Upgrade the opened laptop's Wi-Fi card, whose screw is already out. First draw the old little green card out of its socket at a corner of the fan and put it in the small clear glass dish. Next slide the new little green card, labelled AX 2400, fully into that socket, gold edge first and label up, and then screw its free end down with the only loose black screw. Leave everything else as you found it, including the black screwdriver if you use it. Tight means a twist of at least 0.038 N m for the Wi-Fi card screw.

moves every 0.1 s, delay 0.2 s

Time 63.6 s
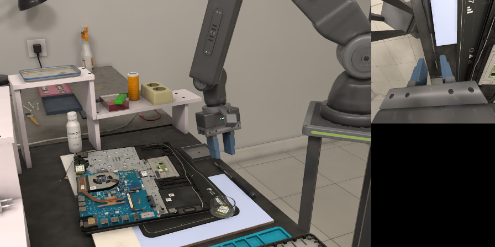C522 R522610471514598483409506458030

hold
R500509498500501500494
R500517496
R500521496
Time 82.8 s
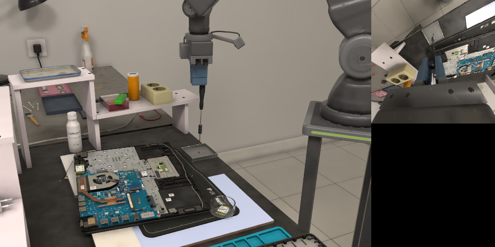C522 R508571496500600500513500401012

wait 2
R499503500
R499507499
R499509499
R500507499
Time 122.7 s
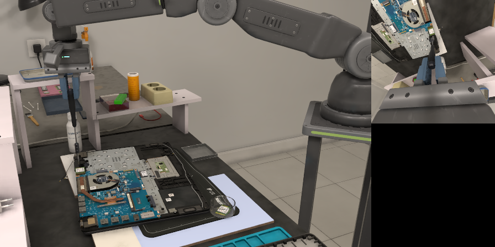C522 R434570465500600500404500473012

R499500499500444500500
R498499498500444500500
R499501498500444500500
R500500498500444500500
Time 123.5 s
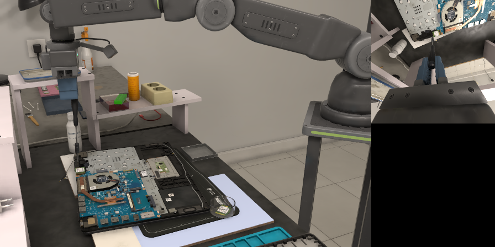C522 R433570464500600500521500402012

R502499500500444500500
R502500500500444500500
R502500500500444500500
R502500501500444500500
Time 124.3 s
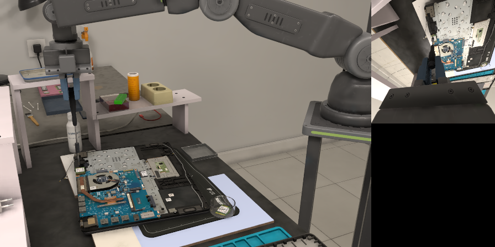C522 R435570463500600499594500535012

R499500503500448499500
R500501502500467500500
R500502500500487500500
R500501500500497500500
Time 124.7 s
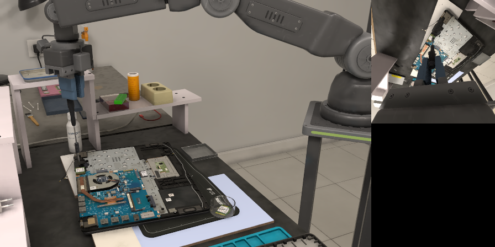C522 R436570463500600500549500587012

hold
hold
hold
hold
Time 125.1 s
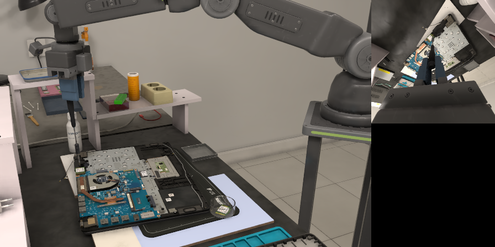C522 R436570464500600500530500595012

R500501500
R499503500
R499504500
hold
R500501500
hold
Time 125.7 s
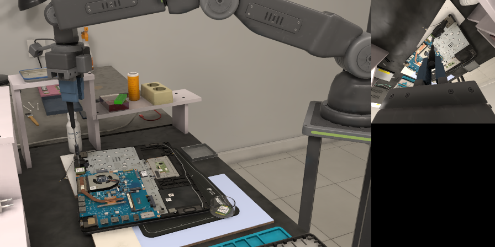C522 R435571464500600500530500595012

hold
R500502500500510500500
R500503499500528500500
R499503498500541500500
R499504498500546500500
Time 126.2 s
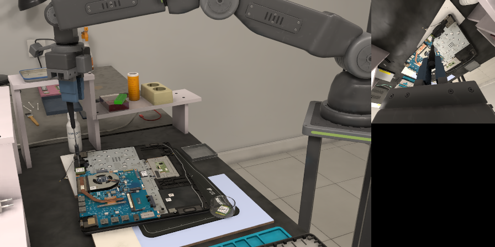C522 R435571464500600500534500594012

R499504499499548500500
R498504499499548500500
R498505499499548500500
R498505498500547500500
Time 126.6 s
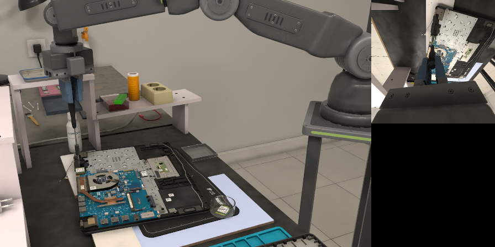C522 R435571463500600500582500557012

R499505498500547501500
R499505499499547501500
R498506499499548501500
R497506500499548500500
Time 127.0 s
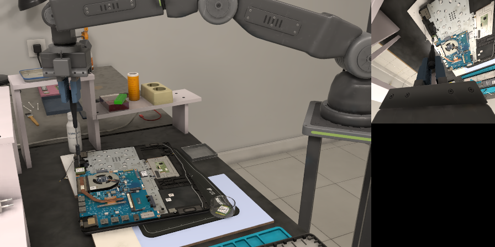C522 R434571463500600501600500493012

R497506500499547500500
R498506502498547501500
R498505501499548501500
R498506501499548501500
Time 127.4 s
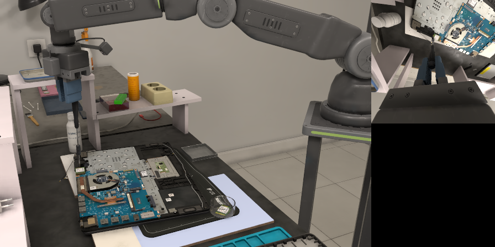C522 R434571463500600501574500432012

R498506501499547501500
R498505502499547501500
R498506501500548501500
R498506501500548501500
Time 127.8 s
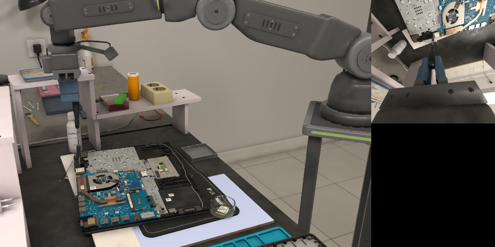C522 R434571464500600500516500401013

R499505501500548501500
R499506501500548501500
R500506501500547501500
R500505501500547501500
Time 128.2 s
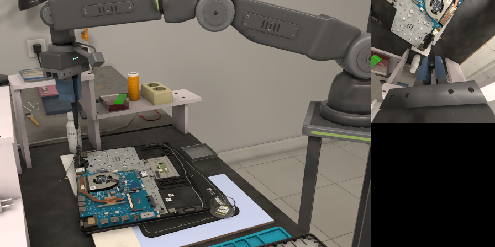C522 R434571464501600500450500413013

R501505501500548501500
R501505501500548501500
R501505501500547501500
R502505501500547501500
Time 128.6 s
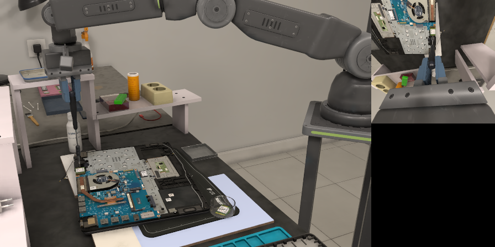C522 R434571465500600500407500463012

R500505501500548500500
R501505500500548500500
R501505500500548500500
R500505498501547500500
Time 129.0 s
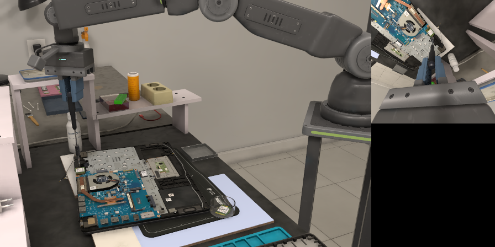C522 R435572465500600499404500529012

R501505499500547500500
R502505499500545501500
R502505499500531501500
R500505498501514500500
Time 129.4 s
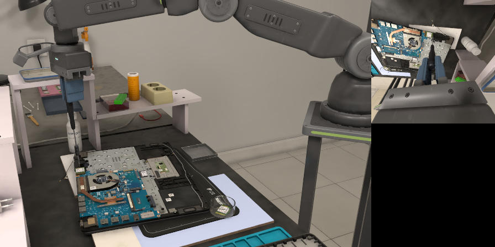C522 R435572465500600500443500582013

hold
hold
hold
R500497500
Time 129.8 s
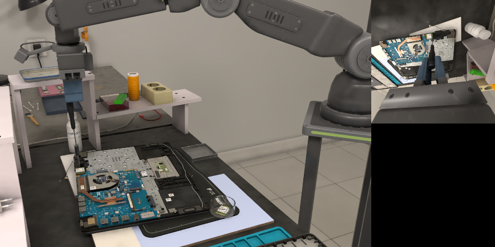C522 R436572464499600500467500595013

R500495500500496500500
R499495501500478500500
R499499502500457500500
R499500502500446500500
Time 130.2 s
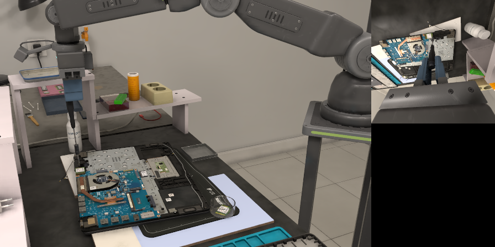C522 R436570464499600500466500594013

R498499502500444500500
R498499501500444500500
R498500501500444500500
R497500500500444500500
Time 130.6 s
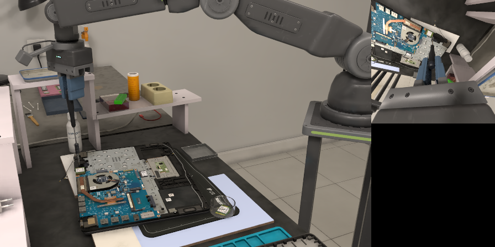C522 R435570465499600500414500550013

R498501499501444500500
R498500498501444500500
R498499499500444500500
R499500499500444500500
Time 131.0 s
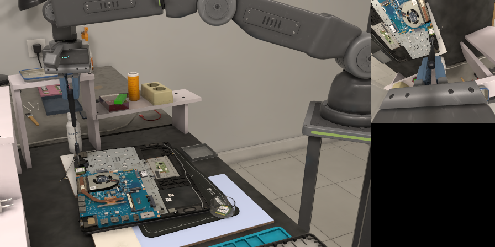C522 R434570465500600499402500483013

R499501499500444500500
R498500498500444500500
R499500498500444500500
R500500498500443500500
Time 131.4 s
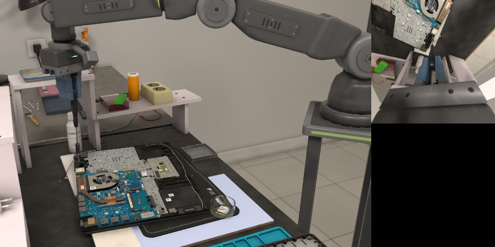C522 R433570464500600500453500412012

R501500496501443500500
R501500497501444500500
R501499499500444500500
R502499499500444500500
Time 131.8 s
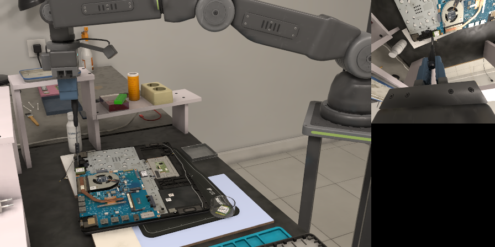C522 R433570463500600500532500405013

R502499499500444500500
R501500499500444500500
R502501500500444500500
R504500501500444501500
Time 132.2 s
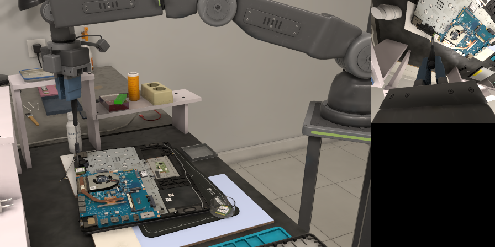C522 R434570463500600500590500457012

R503499501500443501500
R501500502500443500500
R502500501501444500500
R502500501501444500500
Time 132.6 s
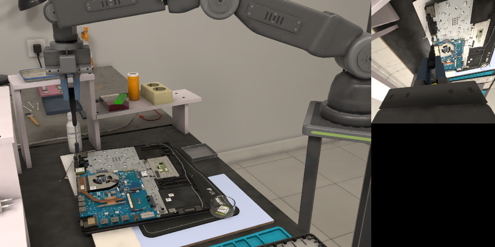C522 R435570463499600500597501526013

R500499502500447500500
R500502501500466500500
R500502500500487500500
R500501499
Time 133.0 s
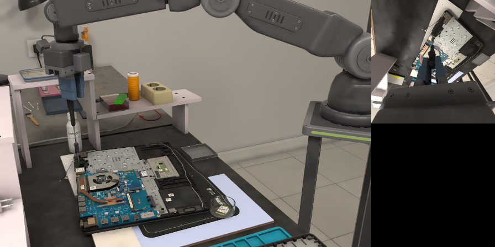C522 R435570463499600500548500588012

hold
hold
hold
hold
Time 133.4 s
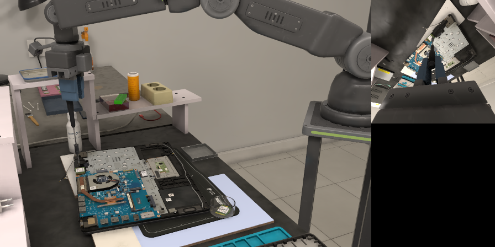C522 R435571463500600500529500596012

R500501501
R500502501
R500503501
R500503500
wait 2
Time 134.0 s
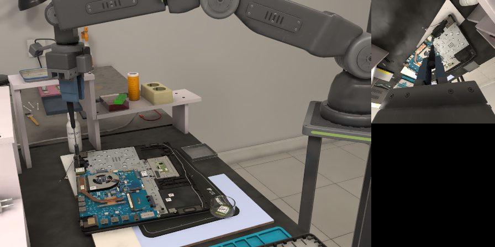C522 R435572464500600500530500596012

R500502500
R500503500
R500505499500510500500
R500505498500527500500
R500506498500541500500
